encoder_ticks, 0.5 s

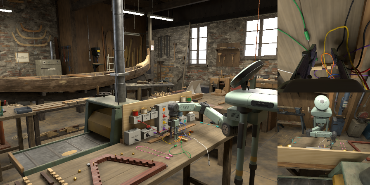R joints 31 102 -77 112 107 -98 -1, 616 195 58, -1 -1 -100, 100 -9 -1, 45. Torso joints 588. Base. Camera -392 1554 698, 71 -68 -16, -70 -72 -2
2402,3203,1176,3324,3260,931,2033,45,588,0,0,2048

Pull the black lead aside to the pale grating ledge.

2408,3201,1170,3328,3250,942,2038,45,588,0,0,2048
